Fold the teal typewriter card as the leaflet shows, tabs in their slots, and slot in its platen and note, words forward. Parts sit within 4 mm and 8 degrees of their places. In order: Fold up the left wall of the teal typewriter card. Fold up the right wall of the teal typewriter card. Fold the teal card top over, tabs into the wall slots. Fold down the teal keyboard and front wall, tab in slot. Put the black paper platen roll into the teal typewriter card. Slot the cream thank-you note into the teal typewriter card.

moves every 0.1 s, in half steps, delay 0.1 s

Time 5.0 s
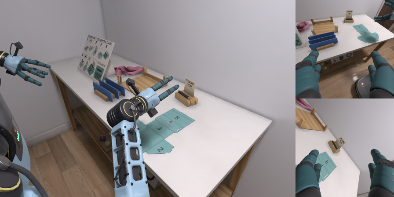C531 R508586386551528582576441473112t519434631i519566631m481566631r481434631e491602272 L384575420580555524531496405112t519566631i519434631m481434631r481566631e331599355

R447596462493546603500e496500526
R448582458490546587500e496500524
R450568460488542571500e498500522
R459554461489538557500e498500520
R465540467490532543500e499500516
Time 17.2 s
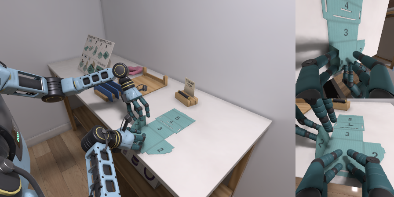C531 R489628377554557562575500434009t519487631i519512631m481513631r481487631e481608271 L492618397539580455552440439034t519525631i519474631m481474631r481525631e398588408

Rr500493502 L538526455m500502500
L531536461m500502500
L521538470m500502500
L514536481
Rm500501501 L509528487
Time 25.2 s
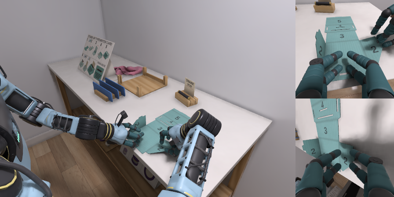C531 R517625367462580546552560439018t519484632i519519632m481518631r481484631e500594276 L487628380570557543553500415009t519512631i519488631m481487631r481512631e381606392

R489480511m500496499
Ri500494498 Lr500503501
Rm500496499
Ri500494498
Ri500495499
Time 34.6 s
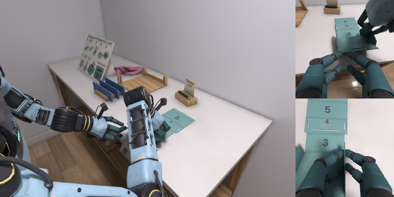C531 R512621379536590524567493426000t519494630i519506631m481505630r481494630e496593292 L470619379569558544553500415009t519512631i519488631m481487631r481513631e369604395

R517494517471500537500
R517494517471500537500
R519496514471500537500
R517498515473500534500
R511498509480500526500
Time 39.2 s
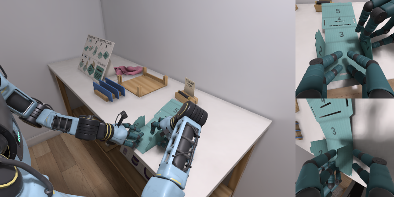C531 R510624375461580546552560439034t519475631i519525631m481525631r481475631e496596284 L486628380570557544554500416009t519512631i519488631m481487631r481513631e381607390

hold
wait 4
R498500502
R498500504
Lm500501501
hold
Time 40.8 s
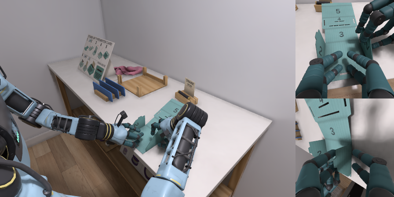C531 R511624374461580546552560439034t519475631i519525631m481525631r481475631e496596284 L486628380570557544553500415009t519512631i519488631m481487632r481513632e381607390

hold
hold
hold
R505492512 Lm500501499r500500499
R514484525i500501500
R536476545
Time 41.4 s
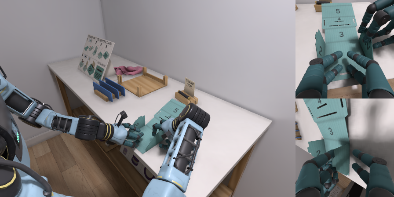C531 R512624374461580546552560439034t519475631i519525631m481525631r481475631e497595285 L486628380570557544553500415009t519512631i519488631m481487631r481513631e381607390

R559474559
R578474565508504497500
R588480563516510495500
R589498552523514490500
R582516541527518488500 Lm500501501r500499501
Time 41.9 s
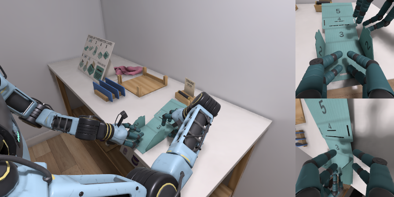C531 R523620385461578548551562441035t519475631i519526631m481525631r481475631e500586297 L487628380570557544553500415009t519512631i519488631m481487630r481513630e381607390

R557538529529520487500
R530548523527518488500
R500542524521512492500
R481524532516504495500i500499500
R469510535512498499500t500504499i500492498m500492498r500508498
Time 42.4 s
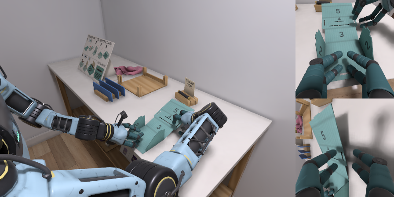C531 R533626393473570566549569447035t519475631i519526631m481525631r481475631e498587299 L486628380569557544553500415009t519512631i519488631m481487631r481513631e381607390

R469500531514494497500t500504500i500495500m500495500r500504500
R473490512525486484500i500495500r500504500
R481478494537478469500t500503501i500497501m500497501r500503501e488542453 Lr500499500
R484472479543470458500t500500501i500499500m500499500r500500501
R488470475542466456500t500504499i500492498m500491498r500508498
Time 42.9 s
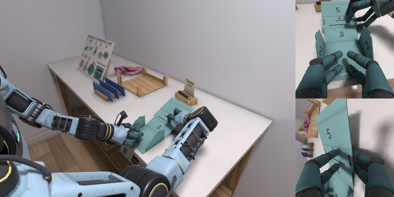C531 R528625397473563573558571460025t519479631i519520631m481521631r481480631e495591297 L486628380570557544553500415009t519512631i519488631m481487631r481513631e381607390

R488474475540462456500t500511496i500482493m500482493r500517493
R490476477536458457500t500512495i500481492m500481492r500519492
R490480477532456457500t500514493i500479488m500478488r500521489
R492480477528456457500t500507497i500489494m500487493r500511494 L498512500500498500500
R492480477526454458500t500504499i500492497m500490495r500510496 L498512500504496496500
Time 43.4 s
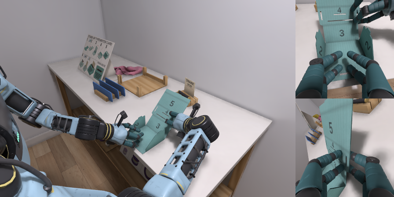C531 R526619392470550581583555497001t519489627i519506626m481508627r481492627e494596288 L486628380570557544553500415009t519512631i519488631m481488631r481512631e381607390

R492480475522452458500t500505499i500490495m500487493r500513493 L498512498507494489500
R490480475520452456500t500505498i500488493m500486492r500515492 L496510498509496485500e482512479
R488480475518452454500t500504499i500489494m500488493r500514492 L496510498511496483500e478514476
R486480475516450454500t500501500i500491495m500491495r500513493 L496510498511498483500m500499500e474514474
R482480473514450453500t500500501i500493497m500493496r500511494 L496510498513498483500m500498500e476510476
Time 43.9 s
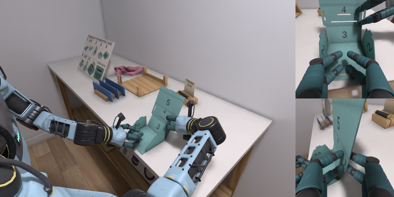C531 R523615387458547577591522536000t519491626i519505626m481506627r481492627e497594287 L486628379573548549556500417009t519512631i519488631m481490631r481512631e378609387

R479484472514450453500t500499501i500495498m500495497r500509495 L496510498513500483500e476510476
R477484470512450453500i500497499m500497499r500507497 L496508500513500485500m500497501r500501501e476510478
R473488468512450453500i500499500m500499500r500503499 L494508501511500485500m500497501e478510478
R471490468512450453500t500500499i500501500m500502500r500500499 L494508501511500485500r500502501e480508478
R469496467512450453500t500498499i500503500m500504500r500498499 L494508501513500483500m500497501e480506478
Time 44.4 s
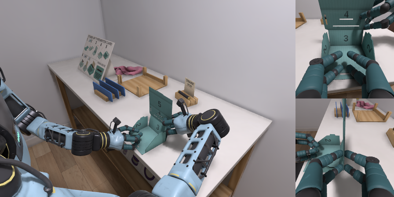C531 R518613381450556566575489566000t519490627i519506626m481505626r481489628e500592284 L486628379578534552555500417009t519512631i519488631m481489631r481512631e373611382

R469502467510448455500t500500499i500500499m500501500r500502498 L496506498513500483500e484506477
R473510466510448455500t500498500i500500499m500503500r500501499 L496506500m500496501
R477514470512450455500t500493501i500506500m500509501r500496500
R484518477518456454500t500486503i500517502m500518503r500484502
R488520483524464452500t500486504i500520503m500518504r500484503
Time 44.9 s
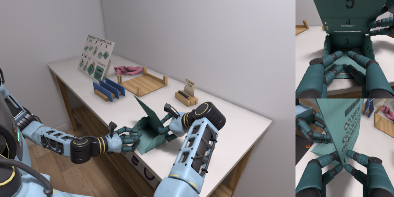C531 R513614375449566555544466583009t519487627i519512628m481509627r481488627e501592282 L485628379581524554555500417009t519512631i519488631m481488631r481512631e371612380

R493520489532474449500t500489503i500519503m500514503 Lr500502500
R494520495538484449500t500494502i500515502m500508502r500494502
R494520497542492448500t500496501i500510501m500505501r500497501 L498504502
R494520499542496450500t500495501i500508501m500506501r500495501
R494518497538498457500t500495500i500504500r500495500 Lm500496502
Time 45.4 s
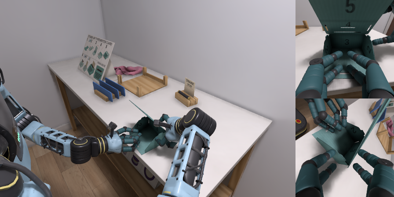C531 R512618373463569562512438577051t519472631i519538631m481528631r481472631e499596272 L485628379581524554555500417009t519512631i519488631m481488631r481512631e371612380

R496518496533500463500i500500501
R496516496526500472500i500496500m500502500
R498512498520500478500i500493500
R500506500513500487500i500491500
Ri500490500 Lr500502501
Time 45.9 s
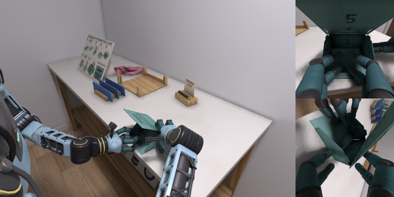C531 R512621373479561576494421561060t519467631i519543631m481533631r481467631e493601262 L485628379581524554555500417009t519512631i519488631m481488631r481512631e371612380

Ri500489500
Ri500488500 Lr500502501
Ri500488499
Ri500489499
Ri500490499
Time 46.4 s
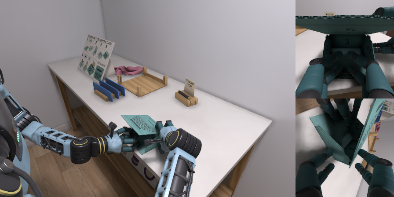C531 R512621373481559578491420559053t519467631i519536632m481533631r481467631e492601261 L485628379581524554555500417009t519512631i519488631m481488631r481512631e371612380

Ri500491499 Lr500503501
Lm500495501
hold
hold
hold
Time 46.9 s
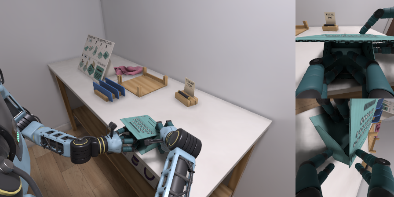C531 R512621373481559578492420559048t519467631i519531631m481533631r481467631e492601261 L485628379581524554555500417009t519512631i519488631m481488631r481512631e371612380

R498502500502500498500i500495499
R498502500502500496500i500496499 L496502500
L490498497m500495502
Ri500497499 L477490488e478504480
L449488468e453504468
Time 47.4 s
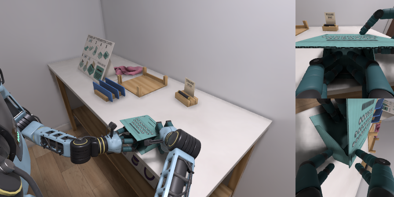C531 R512622373481559578491419558048t519467631i519531631m481533631r481467631e491601261 L485628379581524554555500417009t519512631i519488631m481487631r481513631e371612379

R498500498502500498500i500497499 L423484450498502502500m500499500
R498502498505500494500i500498500 L411476446493518513500m500503499r500499500
R498504498507500487500 L414466453488536525500t500506500i500494500m500498498r500504499
R500506500509500483500 L423470487488546527500t500508500i500492500m500495499r500506499
R500506500511500483500i500498500 L429480520494548523500m500495499e422418615
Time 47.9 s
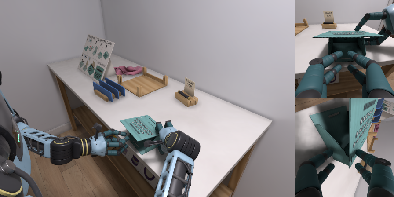C531 R512622373484558580487418556049t519467631i519532631m481533631r481467631e490602259 L470624369584533543546501411014t519515631i519485631m481484631r481516631e354608381

Ri500498500 L438490548497546516500e429394631
R498502500i500499500 L445492563499546514500e437374632
L458492574499546512500e450362621
L469490579501546512500e465358605
Ri500499500 L485490584501544512500
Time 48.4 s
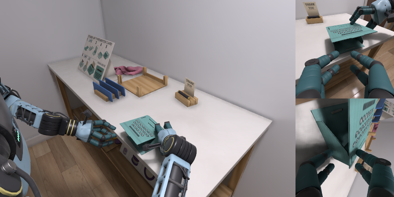C531 R513622373487555582482417553049t519467631i519532631m481533631r481467631e489602258 L459622379589544514514502401024t519520631i519480631m481480631r481521631e342584406

L499488584501544514500
L517486581499542514500
L531484576499540512500
Ri500500501 L540482565499536510500
L545482556501532508500
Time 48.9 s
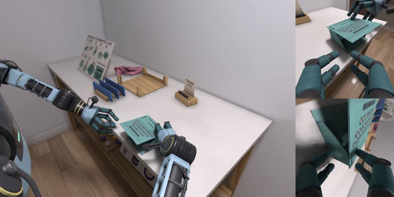C531 R512622373487555582482417553049t519467631i519532631m481533631r481467631e489602258 L461621394584553487483502401025t519520631i519480631m481480631r481521631e346565419

L549484550501532508500
Ri500499500 L560486545501534510500
L566484538501538510500
L552486522501530506500
Ri500498499 L529488508
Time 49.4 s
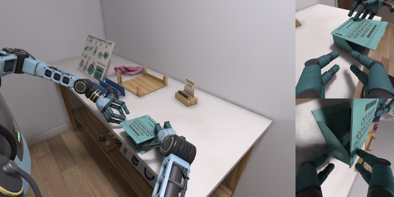C531 R512622373487555582482417553051t519467631i519534632m481533631r481467631e489602258 L471620403576558471463501407025t519520631i519480631m481480631r481521631e357561424

hold
L500496498500502500500
hold
hold
hold
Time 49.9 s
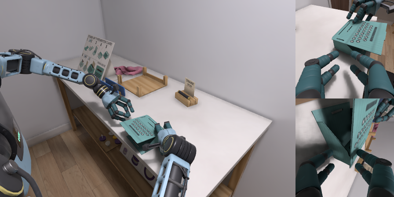C531 R512622373487555582482417553051t519467631i519534631m481533631r481467631e489602258 L474618404573559464456500410025t519520631i519480631m481480631r481521631e362562425

Ri500497500
hold
R500500496 L498498496
hold
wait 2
R500500500
